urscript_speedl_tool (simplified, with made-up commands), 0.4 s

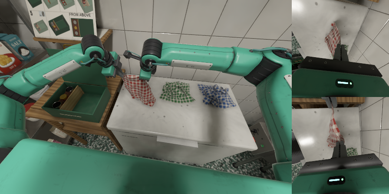R -17 391 448, -19 89 42, 13 -40 91, 2. L -132 390 462, 30 89 34, 15 -40 90, 2. Base. Head 9 52. Camera 653, 0 79 62, 100 0 0

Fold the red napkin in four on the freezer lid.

right: speedl(in_tool([-0.006, -0.054, -0.045, 0.03, -0.01, 0.01]), a=5)
right: rq_move(247)
left: speedl(in_tool([-0.025, -0.054, -0.037, 0.03, -0.01, -0.01]), a=5)
left: rq_move(247)
set_base([0.000, 0.000, 0.000])
set_head([0.00, 0.00])
